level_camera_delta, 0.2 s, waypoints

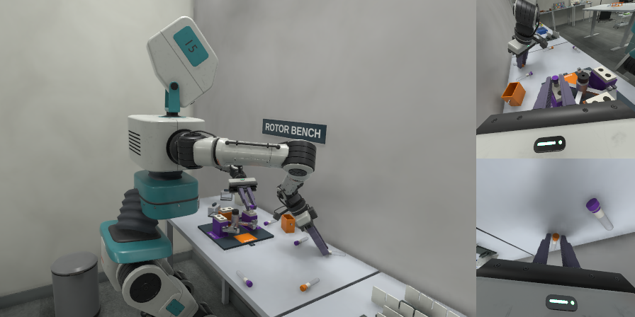R 331 519 1029, 56 82 -11, 18 0 98, 26. L 69 430 1225, 26 40 -88, -96 1 -28, 20. Base. Camera 1232, 1 18 98, 100 -3 0

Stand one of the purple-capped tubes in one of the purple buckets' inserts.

R500500500500500500487 L500502500500500500511 B500500500
